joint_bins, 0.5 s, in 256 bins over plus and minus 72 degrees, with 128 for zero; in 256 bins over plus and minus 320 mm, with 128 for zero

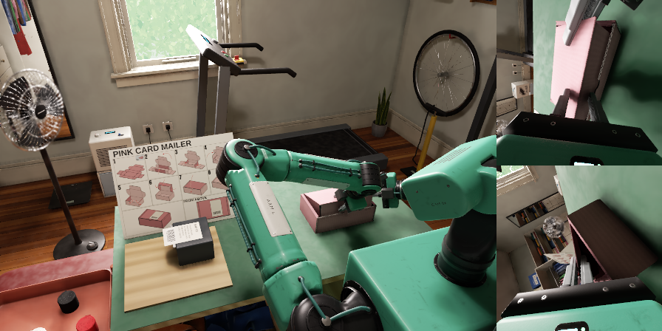R joints 71 68 -84 121 -106 11 -69, 593 -179 97, 59 75 -29, -40 -4 -91, 7. L joints 109 7 -105 108 70 -78 15, 550 -79 107, 57 -2 -82, -82 0 -57, 37. Torso joints 578. Base. Camera -248 456 844, 81 -23 -54, -28 -96 -2

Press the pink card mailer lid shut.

133 138 123 133 154 127 104 50 125 130 135 117 154 127 109 129 128 128 128 128
